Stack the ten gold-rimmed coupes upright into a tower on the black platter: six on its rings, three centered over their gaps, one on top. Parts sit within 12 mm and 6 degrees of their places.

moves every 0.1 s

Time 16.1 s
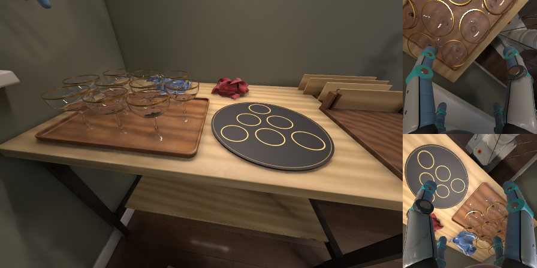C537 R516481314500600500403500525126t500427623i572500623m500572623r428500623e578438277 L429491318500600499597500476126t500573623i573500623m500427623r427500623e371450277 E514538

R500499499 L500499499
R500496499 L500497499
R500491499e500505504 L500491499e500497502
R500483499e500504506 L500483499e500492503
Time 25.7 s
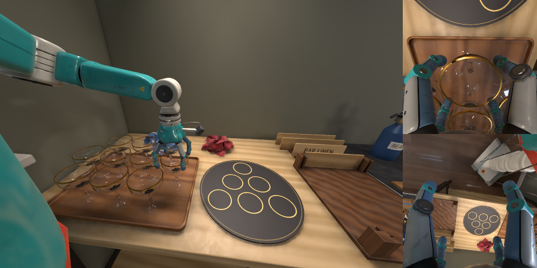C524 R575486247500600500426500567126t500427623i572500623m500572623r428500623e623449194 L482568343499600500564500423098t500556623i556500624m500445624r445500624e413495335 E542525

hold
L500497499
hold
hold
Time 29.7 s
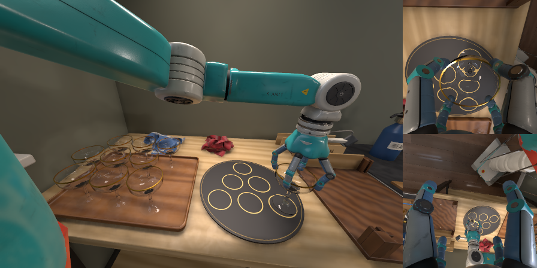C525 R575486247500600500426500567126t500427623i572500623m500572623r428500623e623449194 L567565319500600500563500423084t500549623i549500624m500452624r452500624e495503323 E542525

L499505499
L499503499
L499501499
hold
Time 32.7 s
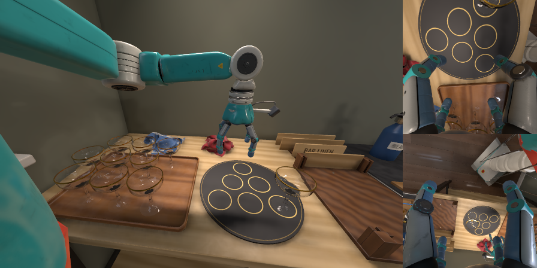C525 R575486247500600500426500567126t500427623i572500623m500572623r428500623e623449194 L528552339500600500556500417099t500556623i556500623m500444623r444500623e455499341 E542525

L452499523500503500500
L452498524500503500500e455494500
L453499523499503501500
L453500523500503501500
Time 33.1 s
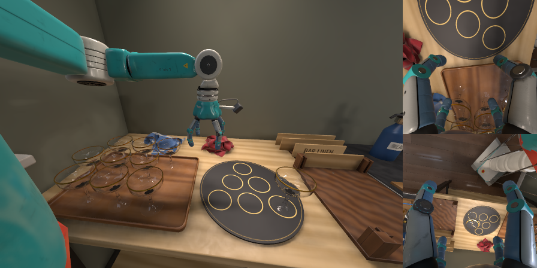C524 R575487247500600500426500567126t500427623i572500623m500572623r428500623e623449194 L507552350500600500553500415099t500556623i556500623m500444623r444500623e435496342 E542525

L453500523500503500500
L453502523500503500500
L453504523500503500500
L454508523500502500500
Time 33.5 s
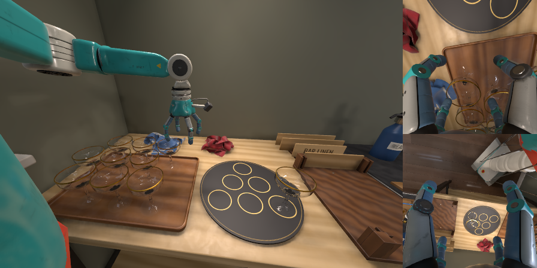C524 R575487247500600500426500567126t500427623i572500623m500572623r428500623e623449194 L487554360500600500549500413099t500556623i556500623m500444623r444500623e418490339 E542525

L459511521500502500500
L467514516500502500500
L479512510500502500500
L490506504
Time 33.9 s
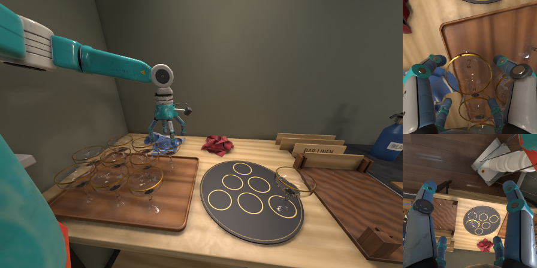C524 R575487247500600500426500567126t500427623i572500623m500572623r428500623e623449194 L473559367500600500546500411099t500556623i556500623m500444623r444500623e410487335 E542525

hold
hold
hold
L501507500
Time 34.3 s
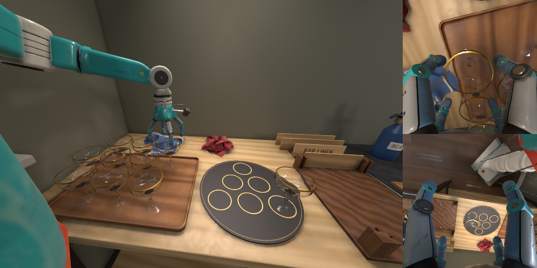C524 R575487247500600500426500567126t500427623i572500623m500572623r428500623e623449194 L472560368500600500546500411099t500556623i556500623m500444623r444500623e410487335 E542525

L501516501
L500519501501500500500
L500515501
L500508500
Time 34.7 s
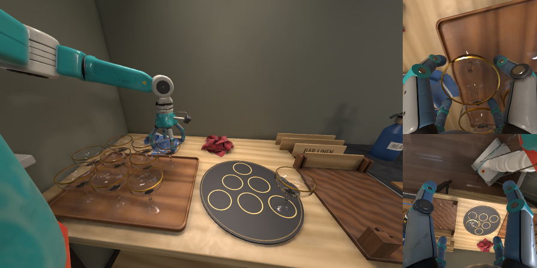C525 R575487247500600500426500567126t500427623i572500623m500572623r428500623e623449194 L472567368500600500546500411099t500556623i556500623m500444623r444500623e411491335 E542525

hold
L499499499
hold
hold
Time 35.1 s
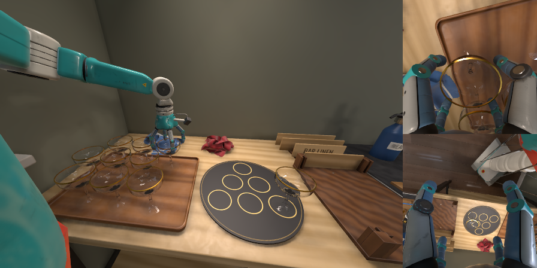C524 R575487247500600500426500567126t500427623i572500623m500572623r428500623e623449194 L472568368500600500546500411099t500556623i556500623m500444623r444500623e411492335 E542525

hold
Lt500491500i491500500m500508500r508500500
Lt500497500i496500500m500503500r503500500
Lt500494500i491500500m500508500r508500500
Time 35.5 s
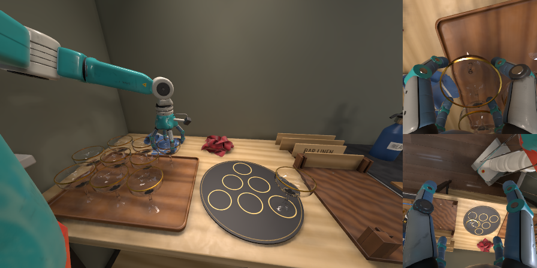C524 R575487247500600500426500567126t500427623i572500623m500572623r428500623e623449194 L472568368500600500546500411090t500552623i551500623m500448623r448500623e411492335 E542525

Lt500503500
Lt500503500
Lt500501500i498500500m500501500r502500500
Lt500495500i492500500m500507500r508500500
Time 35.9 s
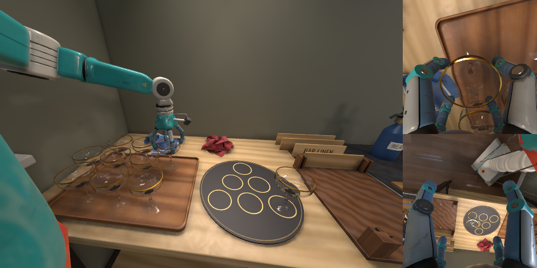C524 R575487247500600500426500567126t500427623i572500623m500572623r428500623e623449194 L472568368500600500546500411089t500554623i549500623m500451623r450500623e411492335 E542525

Lt500491500i486500499m500513499r513500499
Lt500490500i484500499m500515499r516500499
Lt500492500
L500496499i484500499
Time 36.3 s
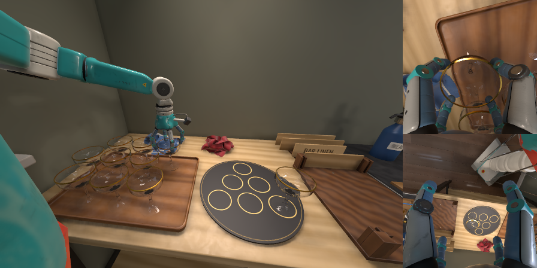C524 R575487247500600500426500567126t500427623i572500623m500572623r428500623e623449194 L472568368500600500546500411084t500551623i548500623m500453623r451500623e411492335 E542525

L500492499
L503484499
L507476498
L518471494500497500500
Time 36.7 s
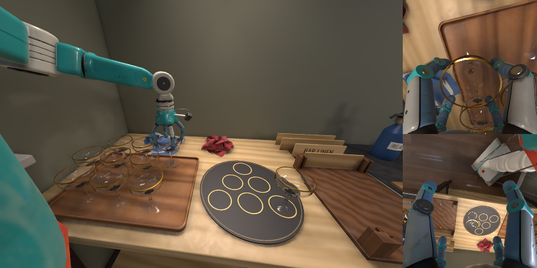C525 R575487247500600500426500567126t500427623i572500623m500572623r428500623e623449194 L474563368500600501546500411084t500551623i548500623m500453623r451500623e411489336 E542525

L531471490500493500500
L542477487500490500500
L548486485500489500500
L550494484500489500500
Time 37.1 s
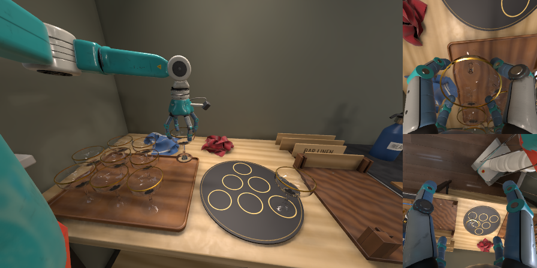C524 R575487247500600500426500567126t500427623i572500623m500572623r428500623e623449194 L488554364500600500555500417084t500551623i548500623m500453623r451500623e422491340 E542525

L551500485500489500500
L551504484500489500500
L551505484500489500500
L551506484500489499500
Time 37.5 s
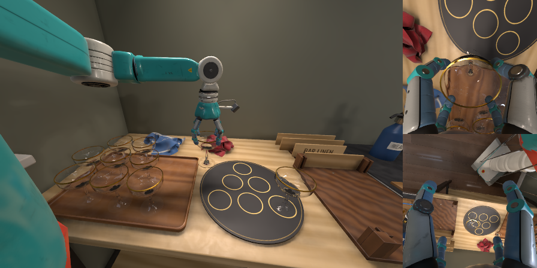C525 R575487247500600500426500567126t500427623i572500623m500572623r428500623e623449194 L510555357499600500568501427084t500551623i548500623m500453623r451500623e442498342 E542525

L551506485500489499500
L551507485500489500500
L551507485501489500500
L550508484501489499500
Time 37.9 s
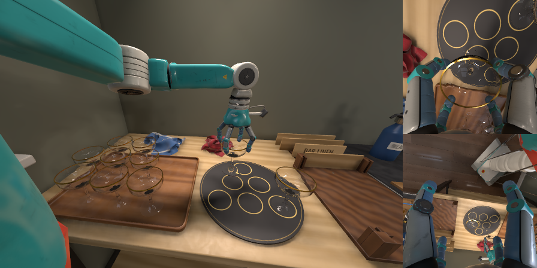C525 R575487247500600500426500567126t500427623i572500623m500572623r428500623e623449194 L533559351499600500580501440084t500551623i548500623m500453623r451500623e464502339 E542525

L548507485500489499500
L542506486500491499500
L534504489501493499500
L522502493501495500500
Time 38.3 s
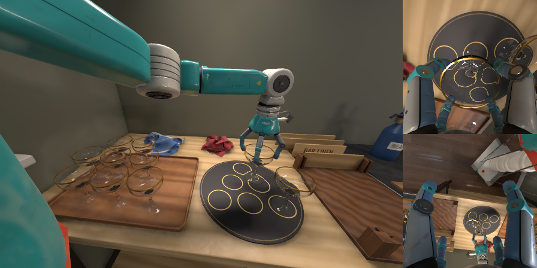C525 R575487247500600500426500567126t500427623i572500623m500572623r428500623e623449194 L554563344500600500588500453084t500551623i548500623m500453623r451500623e483502331 E542525

L509500497
hold
L498498499500500499500
hold
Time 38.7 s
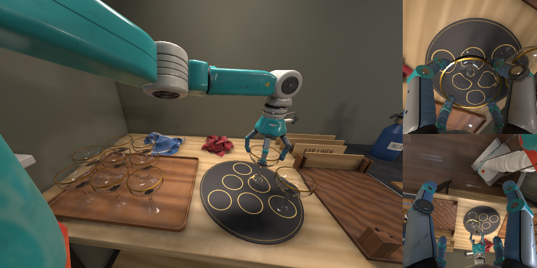C525 R575487247500600500426500567126t500427623i572500623m500572623r428500623e623449194 L556563343500600500589501455084t500551623i548500623m500453623r451500623e486502330 E542525

hold
L501502497
L502506495
L502507495
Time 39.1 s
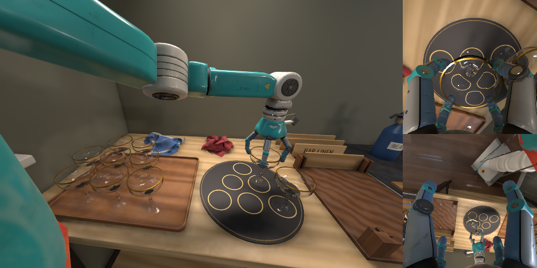C525 R575487247500600500426500567126t500427623i572500623m500572623r428500623e623449194 L557565342500600500589500455084t500551623i548500623m500453623r451500623e486503329 E542525

L500506497
L499505498
L500504499
hold
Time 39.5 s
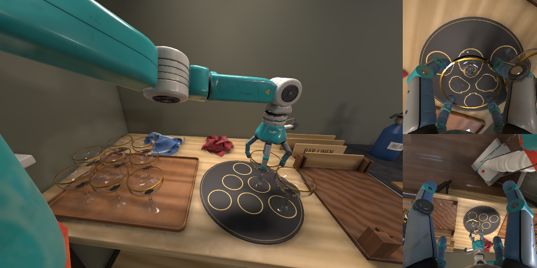C525 R575487247500600500426500567126t500427623i572500623m500572623r428500623e623449194 L557568342500600500589500455084t500551623i548500623m500453623r451500623e487504328 E542525

hold
hold
L499499499t500494500i488500499m500510499r512500499
Lt500498500i496500500m500503500r504500500
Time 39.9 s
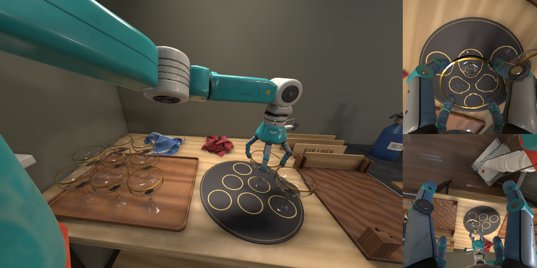C525 R575487247500600500426500567126t500427623i572500623m500572623r428500623e623449194 L557568342500600500589500455085t500551623i548500623m500453623r451500623e487504328 E542525

Lt500501500i501500500m500499500r499500500
Lt500502500i502500500m500498500r498500500
Lt500503500i503500500m500497500r497500500
Lt500504500i504500500m500496500r496500500
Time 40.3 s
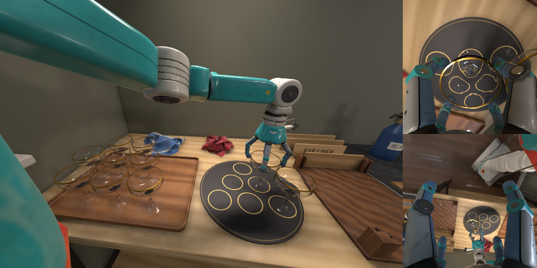C525 R575487247500600500426500567126t500427623i572500623m500572623r428500623e623449194 L557568342500600500589500455089t500553623i551500623m500451623r449500623e487504328 E542525

Lt500504500i506500500m500493500r495500500
Lt500502500r496500500
Li503500500
hold
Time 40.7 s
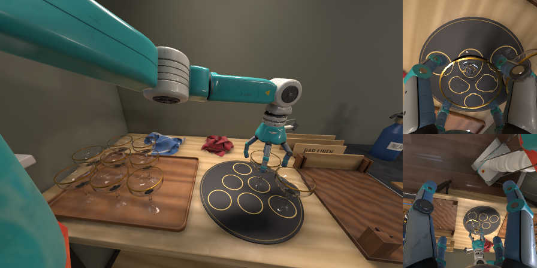C525 R575487247500600500426500567126t500427623i572500623m500572623r428500623e623449194 L557568342500600500589500455099t500556623i556500623m500444623r445500623e487504328 E542525

hold
L500493500
L499487500
L499480499
